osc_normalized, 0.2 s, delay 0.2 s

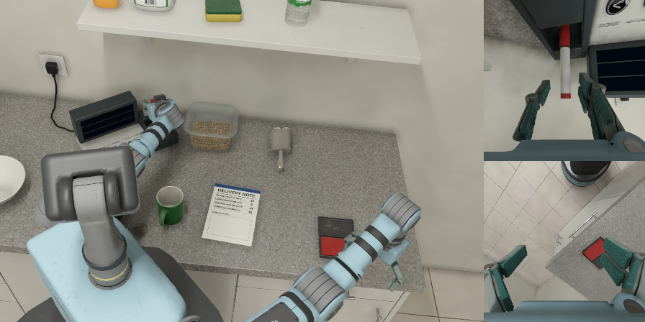R 553 -211 216, 0 0 -100, 0 100 0, 120. L 519 650 134, 26 81 -53, -95 31 1, 50. Camera -112 -396 1228, 48 47 -75, 75 -65 7

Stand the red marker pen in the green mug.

[0.000, 0.000, 0.000, 0.000, 0.000, 0.000, -1.00, 0.000, 0.002, 0.000, -0.006, -0.001, 0.001, 0.16]
